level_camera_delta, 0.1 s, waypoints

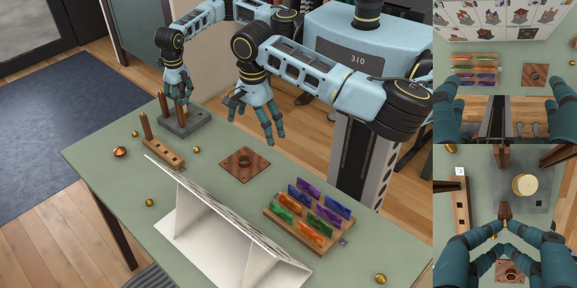R -191 730 1037, 0 100 0, 71 0 71, 3, tips 19 -9 129, 19 10 129, -19 4 131, -19 -7 130. L 38 581 693, 0 100 0, -67 0 74, 112, tips 19 66 131, 19 -66 131, -19 -66 131, -19 66 131. Base. Camera 895, -6 67 74, 100 10 0

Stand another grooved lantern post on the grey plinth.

R499505500500500499497t500508497i500487494m500481489r500519490 L500501499500500500500 B500500500
